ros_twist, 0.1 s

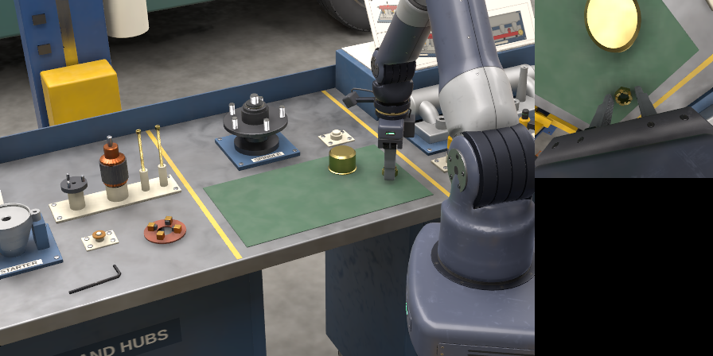R 221 -378 16, 0 0 -100, 1 -100 0, 41. Base. Camera 181 1178 910, 16 -85 -51, -99 -16 -4

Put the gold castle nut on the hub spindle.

twist: {linear: {x: -0.003, y: 0.001, z: -0.003}, angular: {x: 0.00, y: 0.00, z: 0.00}}
gripper: {position: 0.001}
cmd_vel: {linear: {x: 0.000, y: 0.000}, angular: {z: 0.00}}
